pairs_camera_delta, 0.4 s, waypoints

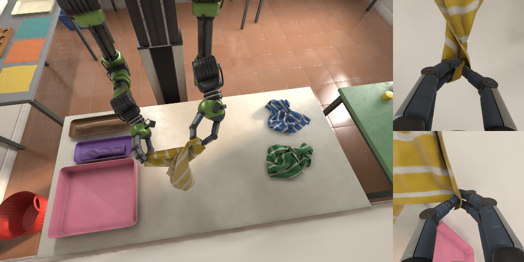R -197 104 709, 23 90 -37, -55 -19 -82, 0, tips 0 -5 146, 12 4 147, -12 4 148. L 7 38 581, -38 91 -14, 88 40 26, 0, tips 0 5 146, 12 -5 148, -12 -8 147. Base. Camera 1057, -1 -44 -90

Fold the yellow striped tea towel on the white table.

R: position x=-17 y=-13 z=-36 rotation rx=-4.2 ry=-14.8 rz=+4.0 grip=+1 thumb thumb_x=+0 thumb_y=+19 thumb_z=-10 index index_x=+0 index_y=-14 index_z=-7 middle middle_x=+0 middle_y=-16 middle_z=-9 | L: position x=+12 y=+4 z=+18 rotation rx=+5.6 ry=-7.8 rz=+9.2 thumb thumb_x=+0 thumb_y=-17 thumb_z=-9 index index_x=+0 index_y=+16 index_z=-8 middle middle_x=+0 middle_y=+13 middle_z=-6 | base forward=+0 left=+0 turn_left=+0.0
